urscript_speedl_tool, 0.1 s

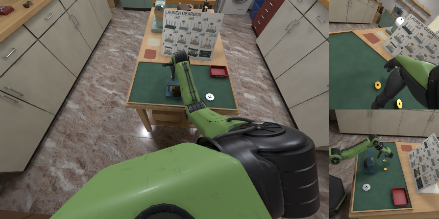R 57 575 584, 0 100 0, -5 0 100, 96, tips 15 -12 123, 24 105 124, 6 100 125, -10 40 66. Base. Camera 639, 0 89 45, 100 0 0

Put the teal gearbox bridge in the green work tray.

speedl(in_tool([0.000, 0.000, 0.000, 0.00, 0.00, 0.00]), a=5)
rq_move(0)
set_thumb([0.000, 0.000, 0.000])
set_index([0.000, 0.000, 0.000])
set_middle([0.000, 0.000, 0.000])
set_ring([0.000, 0.000, 0.000])
set_base([0.000, 0.000, 0.00])
